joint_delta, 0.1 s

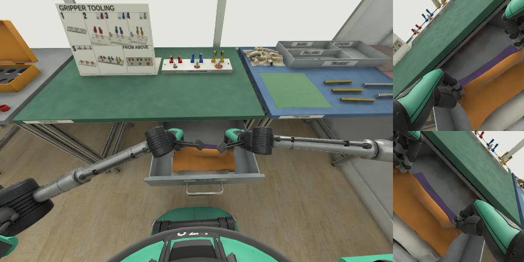R joints 74 65 -99 131 29 -61 74, 396 -155 751, -10 0 -100, 98 17 -9, 0, tips 14 46 125, 24 52 126, 4 55 124, -13 47 122, -28 48 109. L joints 40 38 -63 125 17 -85 62, 402 51 759, -8 0 -100, -99 14 8, 0, tips 14 -48 121, 22 -51 126, 4 -53 125, -13 -47 121, -27 -49 109. Torso joints 211. Base. Head -3 46. Camera 149 -4 1248, 57 -3 -82, -5 -100 1

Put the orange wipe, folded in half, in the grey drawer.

R486492497488461508516501t504529486i495479491m500494497r500500500l500500500 L492499492488468521509500t505484491i497515493m500508496r500499500l500500500 B500500500
